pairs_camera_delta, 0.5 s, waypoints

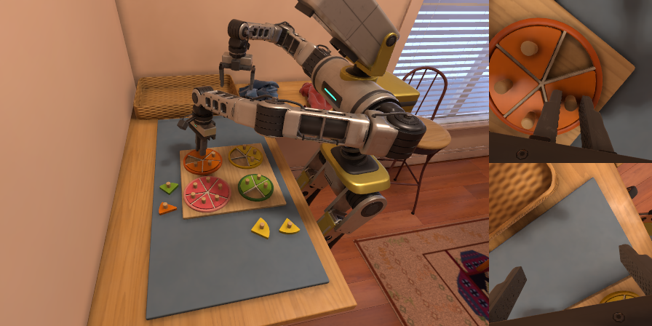R -32 -318 1079, -5 75 66, 99 14 -9, 110. L -160 -48 967, -14 79 59, -58 -55 60, 22. Base. Camera 1497, 4 -75 -66

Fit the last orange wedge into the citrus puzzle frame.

R: position x=+0 y=+0 z=+0 | L: position x=+1 y=-12 z=-11 rotation rx=+0.1 ry=+0.0 rz=+0.0 grip=+1 | base forward=+0 left=+0 turn_left=+0.0
